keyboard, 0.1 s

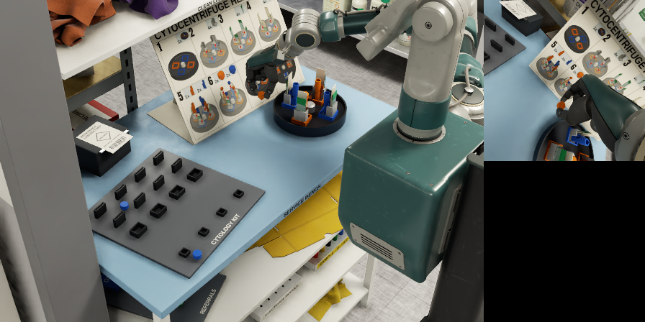R 44 990 1459, 0 100 -1, -88 0 48, 7, tips 15 31 124, 16 60 126, 7 46 62, -10 42 56, -22 42 51. Base. Camera 1113, 0 64 77, 100 0 0

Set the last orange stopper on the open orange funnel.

> d19 r4 w12 x7
